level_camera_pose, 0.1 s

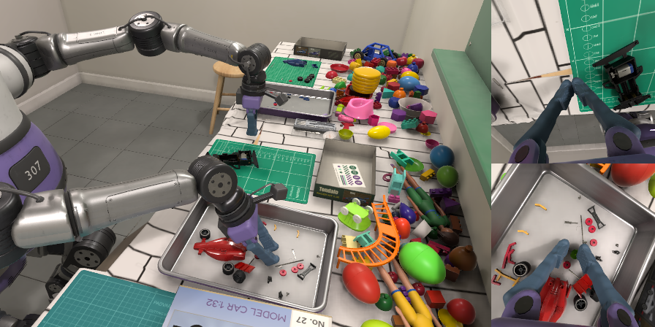R 58 552 471, 52 86 -2, -3 0 -100, 16. L 29 523 895, 0 100 0, -17 0 -99, 0. Camera 573, 1 58 81, 100 -2 0
R515638368552586498497500400016 L507631474500600500483500401000

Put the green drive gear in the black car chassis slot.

R515639367551586499497500400016
